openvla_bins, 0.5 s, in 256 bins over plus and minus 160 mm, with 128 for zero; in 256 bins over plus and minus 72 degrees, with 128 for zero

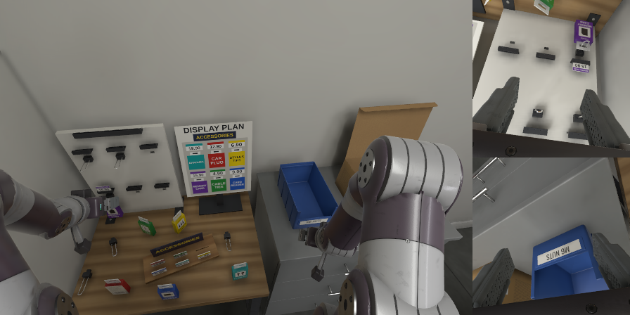R 253 258 721, 13 34 93, -96 -18 20, 94. L -392 132 670, -12 7 99, -99 8 -12, 74. Base. Camera 1654, 0 -73 -68

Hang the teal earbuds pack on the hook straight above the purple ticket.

128 128 128 128 128 128 255 221 188 125 124 127 124 200 128 128 128
